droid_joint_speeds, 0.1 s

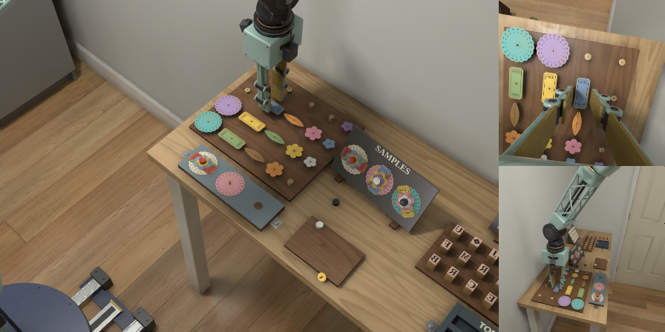R joints 17 57 88 0 35 -108, 868 -248 52, 0 0 -100, 100 1 0, 39. Torso joints 207. Base. Camera 75 -903 1185, 43 40 -81, 67 -74 -1

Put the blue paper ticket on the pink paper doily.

[0.00, 0.03, -0.01, 0.00, -0.02, 0.00, 0.78, 0.000, 0.000, 0.000, 0.00]
